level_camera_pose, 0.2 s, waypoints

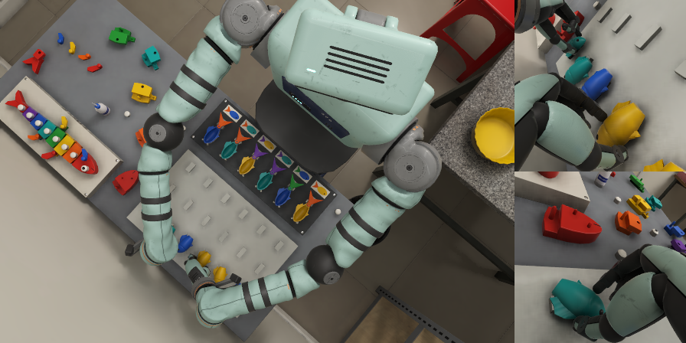R -307 1011 -25, -23 97 -3, -14 -1 99, 19, tips 13 17 105, 13 61 106, 5 36 63. L -167 1010 -182, 1 100 0, 75 0 -66, 20, tips 13 -16 105, 13 -61 106, 5 -37 62. Base. Camera 1838, 0 100 9, 100 0 0
R423753244477597497486499599019t500500500i500500500m500500500 L458753204501600500575500434020t500500500i500500500m500500500 B500500500

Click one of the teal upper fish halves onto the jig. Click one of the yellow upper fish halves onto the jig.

R423753243477597497486500599013t500504500i500494500 L458753205501600500575500434014t500496500i500506500
